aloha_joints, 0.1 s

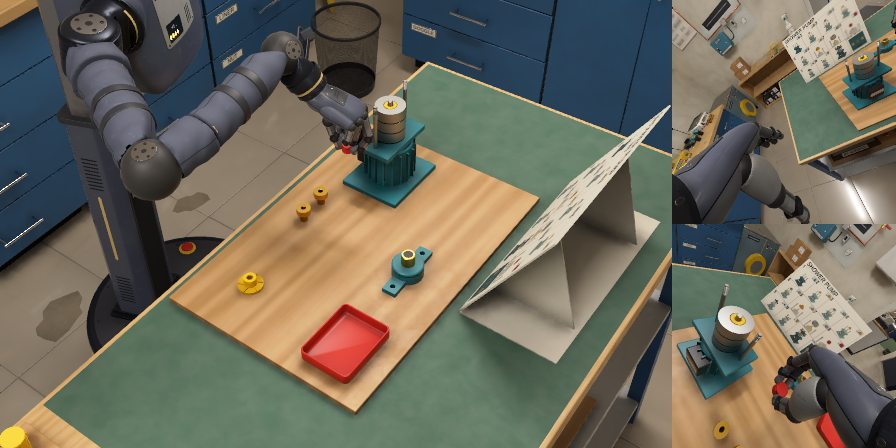R joints 81 50 -76 122 55 -83 65, 515 -159 190, 0 0 -100, 100 9 0, 13, tips 15 32 124, 24 60 125, 6 61 125, -10 43 56, -22 41 51. L joints 84 87 -47 130 93 -88 34, 392 328 331, 0 0 -100, -99 17 0, 96, tips 15 12 123, 21 -106 124, 4 -106 125, -13 -107 122, -28 -104 102. Torso joints 726. Base. Camera 908 -1399 1261, -23 68 -70, 96 29 -3
[1.465, 1.524, -0.823, 2.274, 1.627, -1.529, 0.599, 1.00, 0.015, 0.012, 0.123, 0.021, -0.106, 0.124, 0.004, -0.106, 0.125, -0.013, -0.107, 0.122, -0.028, -0.104, 0.102, 1.421, 0.876, -1.330, 2.132, 0.967, -1.454, 1.140, 0.14, 0.015, 0.032, 0.124, 0.024, 0.060, 0.125, 0.006, 0.061, 0.125, -0.010, 0.043, 0.056, -0.022, 0.041, 0.051, 0.726, 0.000, 0.000, 0.000]

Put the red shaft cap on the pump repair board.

[1.465, 1.524, -0.823, 2.275, 1.626, -1.529, 0.600, 1.00, 0.015, 0.012, 0.123, 0.021, -0.106, 0.124, 0.004, -0.106, 0.125, -0.013, -0.107, 0.122, -0.028, -0.104, 0.102, 1.305, 0.887, -1.382, 2.129, 0.829, -1.373, 1.169, 0.00, 0.016, 0.042, 0.121, 0.023, 0.055, 0.123, 0.006, 0.056, 0.123, -0.010, 0.044, 0.055, -0.021, 0.041, 0.051, 0.726, 0.000, 0.000, 0.000]
